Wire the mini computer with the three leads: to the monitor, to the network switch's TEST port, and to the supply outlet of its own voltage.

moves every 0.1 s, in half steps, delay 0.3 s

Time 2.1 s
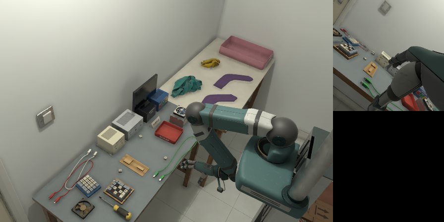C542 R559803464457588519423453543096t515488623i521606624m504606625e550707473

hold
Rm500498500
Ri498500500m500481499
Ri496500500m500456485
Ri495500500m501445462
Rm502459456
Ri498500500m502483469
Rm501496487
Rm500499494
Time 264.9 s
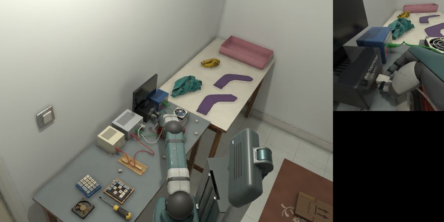C542 R511836599445572542563503578006t518532624i515561625m507545563e530746484

hold
R495500502500500500500
hold
Rt502520494
Rt503522493i504479492
R494502506t504530487i506471486
R492502510501500503500t504531486i506470485
R490502509t505532486i506469485
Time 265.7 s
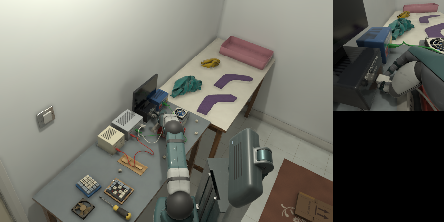C542 R511836599445572542563503578006t517532624i515561625m507545563e530746484

R488500509
R484500509
R482500509500498500500
Rt504531486i506468484
hold
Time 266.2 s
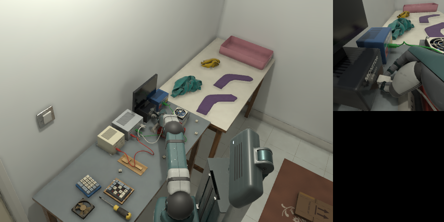C542 R511836600444571542563504577005t515532624i516560625m507545563e530747484

hold
R485504505
hold
hold
R483504505
R482506504501500503500
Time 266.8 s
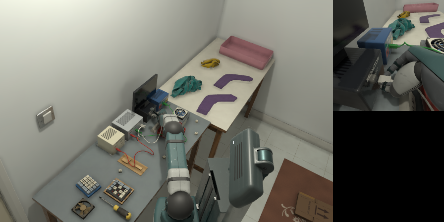C542 R511835600444572542563504578004t512534623i516561625m507545563e530747484

R479506505
R478506507
R478506507
R478506509
R478504507
hold
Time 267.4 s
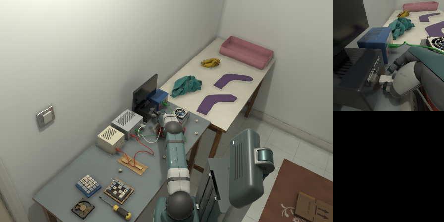C542 R510836600443571542564505577003t510535623i516562626m507545563e529747484

hold
hold
R482502502501496498500t509525490i506468486
R485502501501496496500t508520493i504473489
R487504500501496496500t507516495i504476491
R490502499501496496500t507513496i503479492
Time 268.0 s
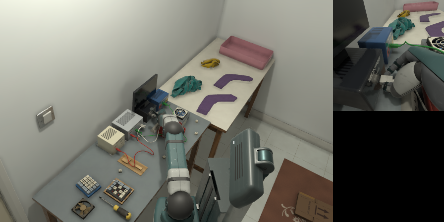C542 R510836601443571542563505577003t509536622i516563626m507545563e529748484

R492502499501496496500t505511497i501481493
Rt503509498i502486496
R494504500t501503499i501495499
Rt499500499i500501500
Rt499498500i500503500
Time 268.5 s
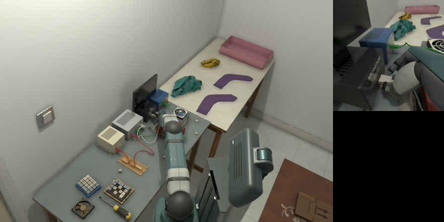C542 R510835600445572541562502579005t512534623i515563626m507545563e529746484

R496502501t499496500i500504500
Rt502489501i500508499m500501503
Rt503491501i500506499m500498507
Rt503494501i500503500m500498508
Rt502498501i500499500m499499507
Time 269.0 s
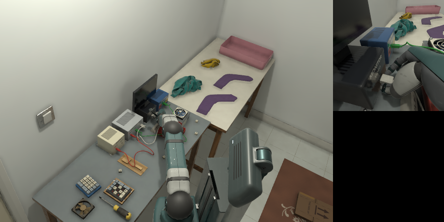C542 R509836600445572541561502579010t511531623i515568626m507545563e529747484

Rm499501505
Rm500500502
Rt501500500m500500502
hold
R498500499
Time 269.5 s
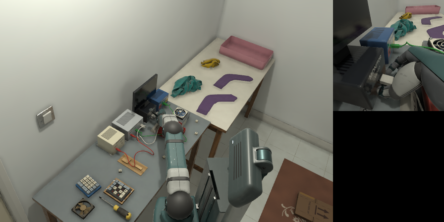C542 R510836600445572541561502579019t514523625i515572625m506543573e529747484

hold
R502502501499498497500
R508506501500496494500
R514508496501496492500
R519504490
R522500486501502498500
R524500485500504500500
R519500490
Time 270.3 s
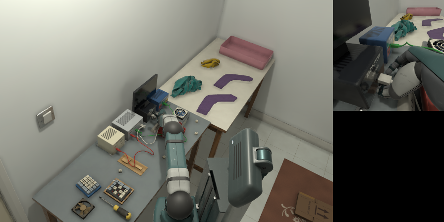C542 R511837600447575540560500580019t515523625i515572625m506543574e530747484

hold
R501500498
hold
hold
R499500497
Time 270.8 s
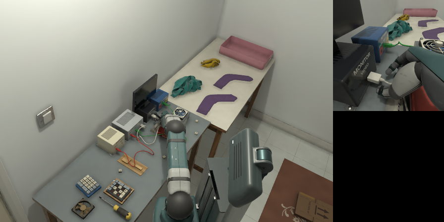C542 R516837597448575541561499579019t515523625i515572625m506543574e532744483

R499500496t500506500i500494500
Rt500512500i500488500
Rt500512500i501488500
Rt501504499i501496499
Rt501514495i502486495m500501498
Rt500504499i500495499m500501500
Rt501514495i502486495m500500498
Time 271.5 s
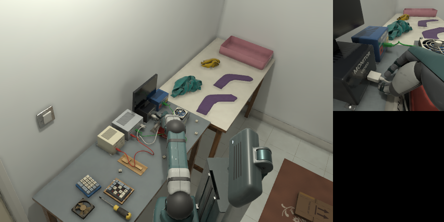C542 R516837596448575541561499579005t515532625i515562626m506543574e532744483

Rt503523490i505477489m500500497
Rt503527487i505474486
Rm500500497
Rt503525488i505475487m500500497
Rt502523489i504477488m500500497
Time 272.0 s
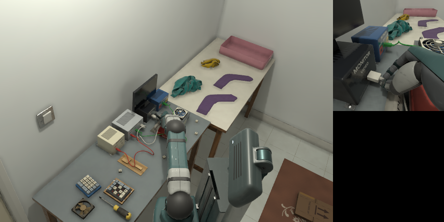C542 R516837596448575541561499579000t516539623i516554624m506544571e532744483

Rt502521491i504478490m500500497
Rt502518493i503481492m500500497
R497500501t502517494i503483493m500500497
R495500502t501515495i502485494m500500497
R492498506t500513496i500487495
R489498507t499510497i499490496m500501498
R492498506t501507498i501492498
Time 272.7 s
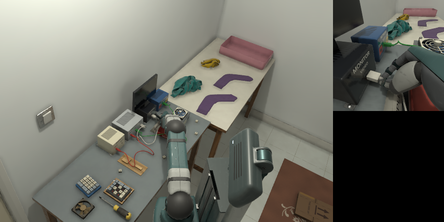C542 R516838596448575541561499579000t518539623i520554625m506544565e532744483

R494496506t501505498i501494498
R494496506t501503499i500496499m500500501
R494496506t502506499i501493498m500499503
R494496506t504516494i503484493
Rt506527488i506473486
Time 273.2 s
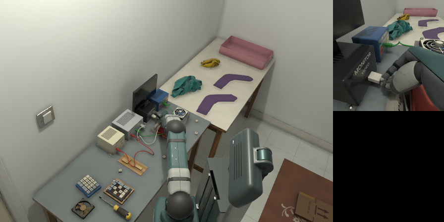C542 R516837597448575541561499579000t513539623i516555625m506545563e532744483

R492498504t507530485i507469483m500500499
Rm500501498
hold
Ri507468482
Rm500500499
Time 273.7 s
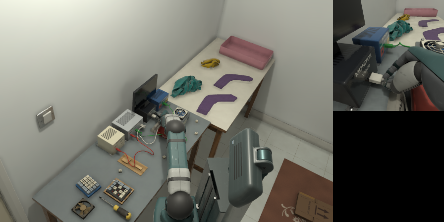C542 R515837598448575541561500579000t512541623i516555625m506544565e531744483

hold
R491498501
R487496500500498500500
R484492498
R480492497
R479496499
R478500503
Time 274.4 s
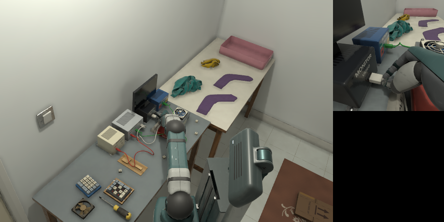C542 R515836598448575541561500579000t512542623i516556626m506545563e531744483

R475500504501496498500
R473500503
R473502505
R472502507502498501500
R470502506
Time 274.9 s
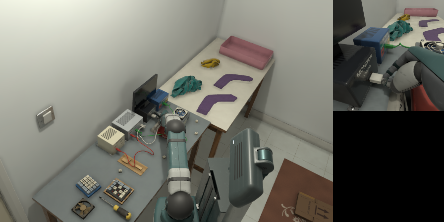C542 R515836597448575540561500580000t512543622i516557626m506545563e531743483

R468500506500496500500
R473502505
R472504507
hold
hold
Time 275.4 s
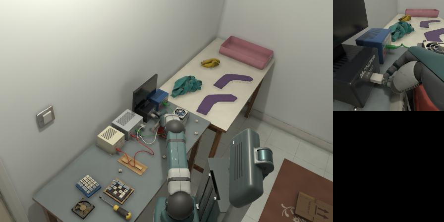C542 R514835598447575540560499580000t512544622i516558626m506545563e531744483

R478506501502498501500t507524489i507468484m500500501
R487510500502500501500t505513495i504479491m500499505
R496510501t503499501i501493498m500497506
R504508501498500499500t503494502i500498499m500499505
R506508502498502499500t503494502m500500503
R504506501t503496501m500500502
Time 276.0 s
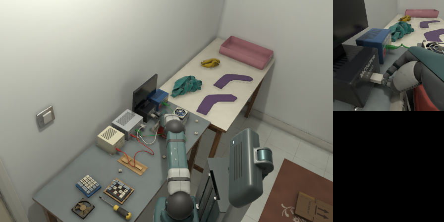C542 R514835598447574541560499580000t512543622i516558626m506544566e531744483

Rt502498501i500499500m500500502
R500500500m500500502
Rm500500502
Rm500500502
Rt500495500i499505500m500500502
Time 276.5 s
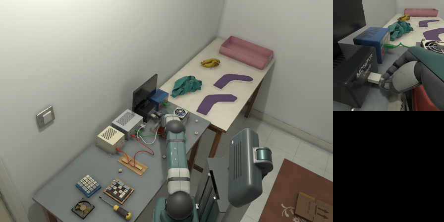C542 R515836598448575541561499579000t516536625i516556626m506543571e531745483

R498500499t500485499i499514500m500501502
Rt499486499
R496500499500500500500t499492499
Rt499499500
hold
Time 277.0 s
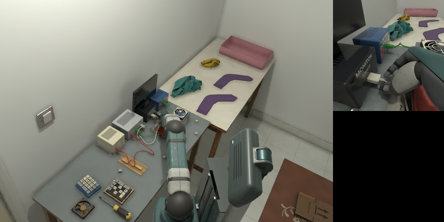C542 R515837598448575541561499579011t516527625i515564626m507544574e531745483

hold
hold
R508482496
R513462492500502500500
R516452484
R516448478500502500500
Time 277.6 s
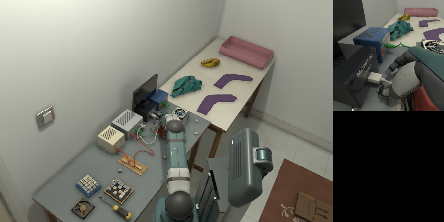C542 R515836598448575541561499579018t515523625i515569626m507544575e531745483

R518436468500502500500
R520426456500504500500
R518428438497504501500
R510438425493502502500
R499458413490502503500
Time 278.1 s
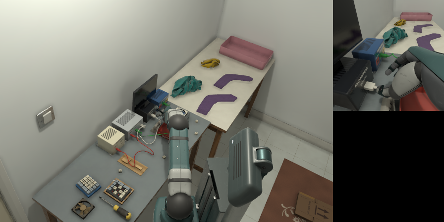C542 R520821592449575543563499578018t515523625i515569626m507544575e533731478

R493474404490502503500
R488482400489500502500
R487484400489500502500
R488484402488500504500
R488486409488500504500
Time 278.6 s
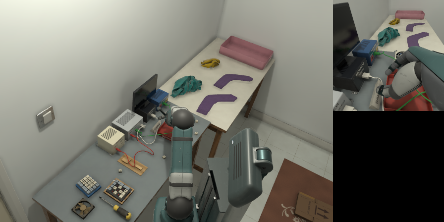C542 R521808569448576539565505576018t515523625i515569626m507544575e534709463

R490490426490500503500
R493494449493500502500
R494496475
hold
hold
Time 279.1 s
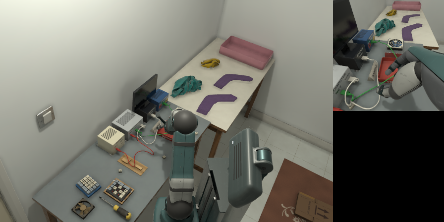C542 R519804545446577533565513575018t515523625i515569626m507544575e534696448

R498502499
hold
hold
hold
hold
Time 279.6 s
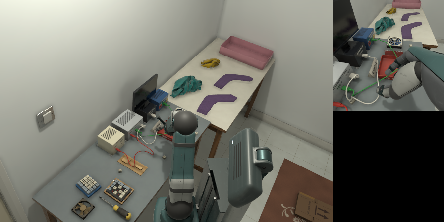C542 R519804543446578532565514575018t515523625i515569626m507544575e534694445

hold
hold
hold
hold
hold
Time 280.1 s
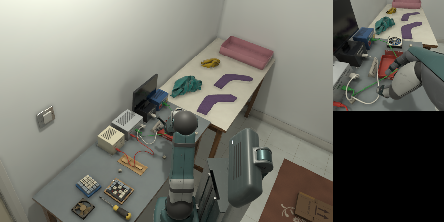C542 R519804543446578532565514575018t515523625i515569626m507544575e534694445

done
